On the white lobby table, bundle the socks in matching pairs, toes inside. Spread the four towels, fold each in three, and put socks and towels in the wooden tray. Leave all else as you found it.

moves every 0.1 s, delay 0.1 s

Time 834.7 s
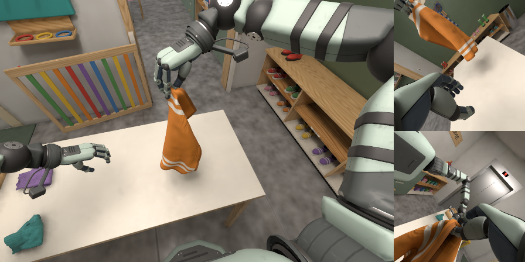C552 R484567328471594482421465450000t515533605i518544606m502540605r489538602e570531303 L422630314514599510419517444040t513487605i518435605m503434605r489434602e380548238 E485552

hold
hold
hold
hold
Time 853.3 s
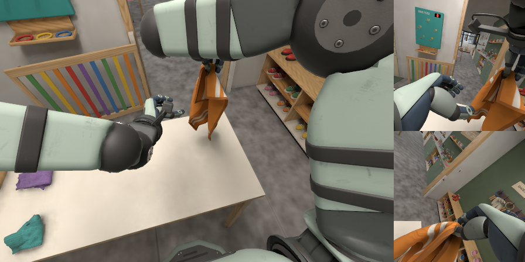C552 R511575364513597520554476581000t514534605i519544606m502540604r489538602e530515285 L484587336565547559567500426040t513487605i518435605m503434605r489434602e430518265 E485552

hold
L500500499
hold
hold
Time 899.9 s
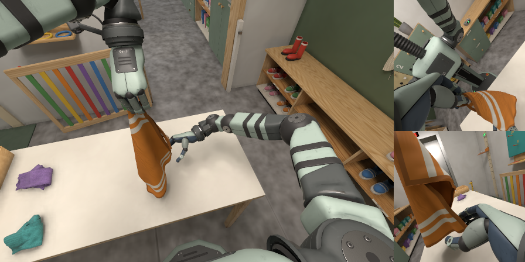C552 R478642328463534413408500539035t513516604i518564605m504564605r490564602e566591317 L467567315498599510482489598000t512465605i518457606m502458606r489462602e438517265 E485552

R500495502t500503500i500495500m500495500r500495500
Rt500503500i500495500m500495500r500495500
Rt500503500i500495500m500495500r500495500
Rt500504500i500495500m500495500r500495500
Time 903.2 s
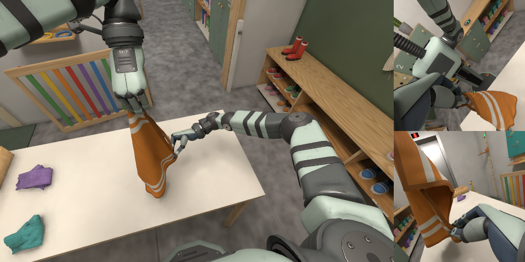C552 R478641330463534413408500539000t513531605i518540605m503538605r490538602e566590318 L467567315498599510482489598000t512465605i518457606m502458606r489462602e438517265 E485552

hold
hold
hold
hold
hold
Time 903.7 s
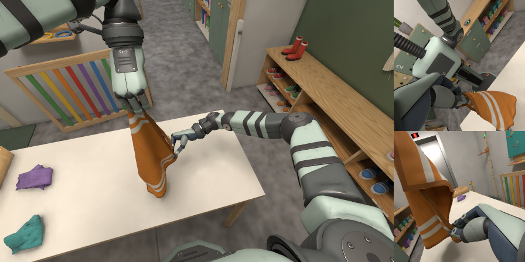C552 R478641330463534413408500539000t513531605i518541605m503538605r490538602e566590318 L467567315498599510482489598000t512465605i518457606m502458606r489462602e438517265 E485552

hold
R505495499503504497500 L497501499498493498500
R510491499506509495500 L495503500496486497500
R512488500508511495500e529483494 L494504500495483496500
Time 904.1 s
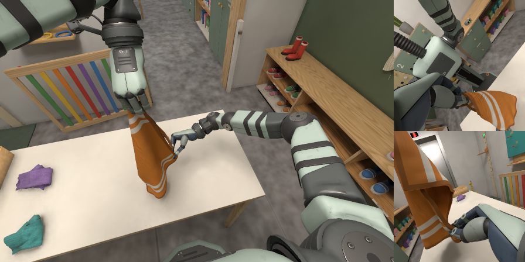C552 R479640330462536415409501541000t513531605i518541605m503538605r490538602e567589317 L467567315498600509479491597000t512465605i518457606m502458606r489462602e437518266 E485552

R512488500507511495500 L494503499495483496500
R512488500507511495500 L493503499495483496500
R512489500507511495500 L493504499494483497500
R512489500507510495500 L494504500495483497500
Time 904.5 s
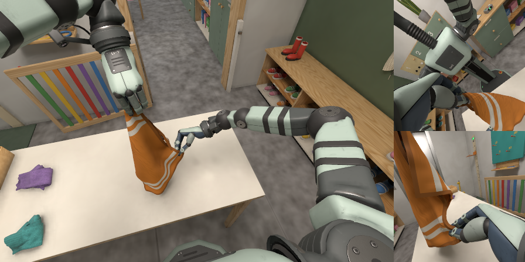C552 R484636331452547426417502555000t513531605i518541605m503538605r490538602e580582314 L465569315503600502454500589000t512465605i518457606m502458606r489462602e429521267 E485552

R512488500507510495500 L494504500495483496500
R511489500507511495500 L493503500495483496500
R511489500507511495500 L493504499495483496500
R511489499507510494500 L494504499495483497500
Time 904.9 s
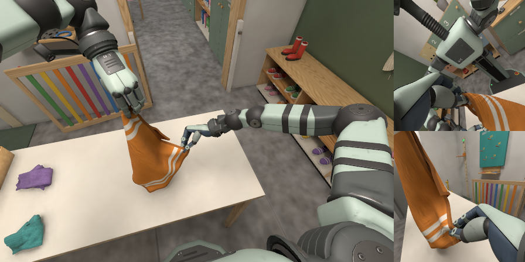C552 R489632332445558440427502568000t513531605i518541605m503538605r490538602e589576309 L462571316508600495434509574000t512465605i518457606m502458606r489462602e420524267 E485552

R511488499508510494500 L494504499495482496500
R511485499509506495500 L492506499497482495500
R510482499511502495500 L490509498499483495500
R509481499512500494500 L490511498500484495500
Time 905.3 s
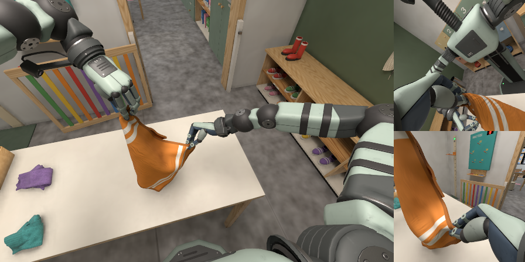C552 R494627332443569455436499577000t513531605i518541605m503538605r490538602e596571304 L460573316516598491418518554000t512465605i518457606m502458606r489462602e410528265 E485552

R509481498513500494500 L490512498500483494500
R510481498512500495500 L491511498500483494500
R510481498512499495500 L491511498500483494500e475518487
R510481498513499494500 L491511498500483494500e475520486
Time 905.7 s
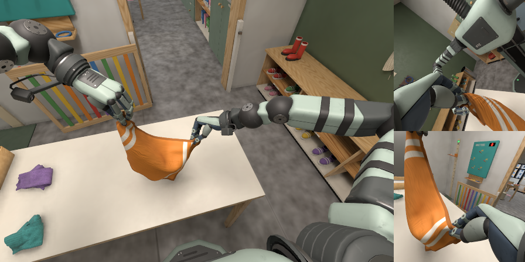C552 R498620333449580468436490576000t513531605i518541605m503538605r490538602e601566300 L456578316525597495409525532000t512465605i518457606m502458606r489462602e399533259 E485552

R510481498512500494500 L491511498500484494500
R510480499512500495500 L491511497500484494500
R510481498512500495500 L492511497500483495500
R510481498513500494500 L492511498500483495500
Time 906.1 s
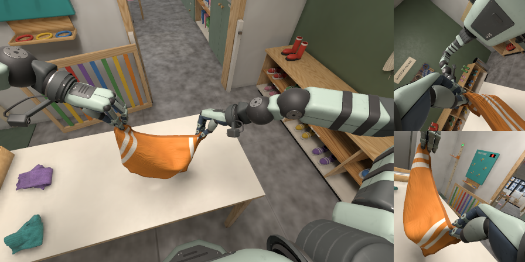C552 R503612333456588483435482573000t513531605i518541605m503538605r490538602e604562296 L453583316534594502406533510000t512465605i518457606m502458606r489462602e389541252 E485552

R510481498513499494500 L491511498500483494500
R510481498512499495500 L491512498500483494500
R509482498512500495500 L492511498500483494500
R510482498512500494500 L492511498500483494500
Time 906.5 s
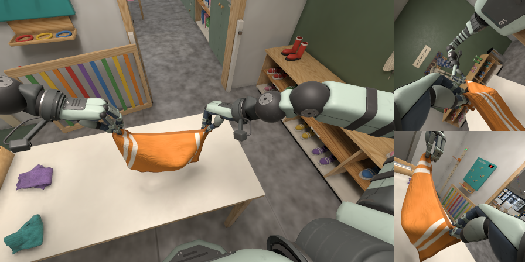C552 R507604333464593499432474569000t513531605i518541605m503538605r490538602e607559292 L449588316539591511410541486000t512465605i518457606m502458606r489462602e381548243 E485552

R510482498512500494500 L492511498500483494500
R510482498512500495500 L492511498500484495500
R509483499512500495500 L493510498500485495500
R506489499 L495506498500490497500
